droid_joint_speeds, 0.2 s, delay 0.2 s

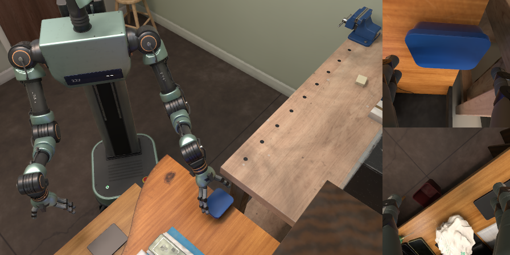R joints 27 0 87 0 -114 -90, 544 -237 56, 0 0 -100, 0 100 0, 126, tips 0 -75 146, 12 74 147, -12 74 147. L joints 20 15 90 -6 -81 -55, 622 406 69, 46 34 -82, -60 80 0, 126, tips 0 75 146, 12 -74 146, -12 -74 146. Torso joints 671. Camera 1198 181 1292, -61 13 -78, 21 98 0

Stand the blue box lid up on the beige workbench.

[0.00, 0.00, 0.01, 0.00, 0.00, 0.00, 0.02, 0.000, 0.040, 0.000, 0.000, -0.040, 0.000, 0.000, -0.040, 0.000, -0.02, 0.00, -0.05, -0.01, 0.07, 0.01, 0.00, 0.000, 0.000, 0.000, 0.000, 0.000, 0.000, 0.000, 0.000, 0.000, 0.000]
